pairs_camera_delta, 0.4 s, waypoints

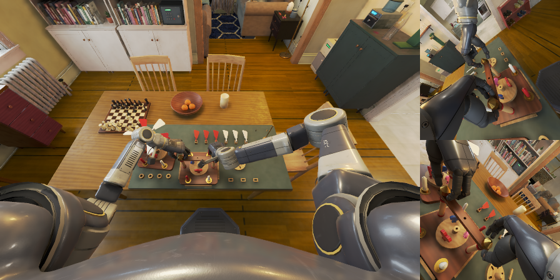R 21 89 746, 0 53 85, -33 -80 50, 34, tips 15 23 124, 24 72 126, 6 72 125, -10 40 66, -22 39 59. L -158 89 746, 1 53 85, -99 12 -7, 34, tips 15 -22 124, 24 -71 126, 6 -71 125, -10 -41 65, -22 -39 59. Base. Head 0 58. Camera 872, 0 -53 -85

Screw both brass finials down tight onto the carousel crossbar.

R: position x=+0 y=-1 z=+1 rotation rx=-0.1 ry=-6.0 rz=-8.7 grip=+1 thumb thumb_x=+0 thumb_y=+1 thumb_z=+0 index index_x=+0 index_y=+1 index_z=+0 middle middle_x=+0 middle_y=+1 middle_z=+0 ring ring_x=+0 ring_y=+0 ring_z=+0 little little_x=+0 little_y=+0 little_z=+0 | L: position x=+0 y=+0 z=+1 rotation rx=-0.1 ry=-0.1 rz=+0.1 grip=+1 thumb thumb_x=+0 thumb_y=+0 thumb_z=+0 index index_x=+0 index_y=+0 index_z=+0 middle middle_x=+0 middle_y=+0 middle_z=+0 ring ring_x=+0 ring_y=+1 ring_z=+0 little little_x=+0 little_y=+0 little_z=+0 | base forward=+0 left=+0 turn_left=+0.0
